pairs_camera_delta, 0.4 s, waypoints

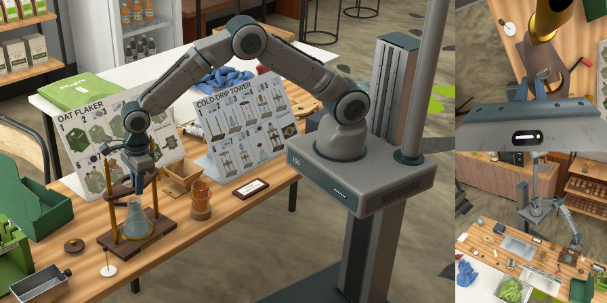R -254 104 1601, -6 87 49, -55 -44 71, 13. Base. Camera 1119, 0 -85 -52

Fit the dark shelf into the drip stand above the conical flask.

position x=+0 y=+0 z=+0 rotation rx=-0.2 ry=+0.0 rz=+0.0 grip=+18 | base forward=+0 left=+0 turn_left=+0.0
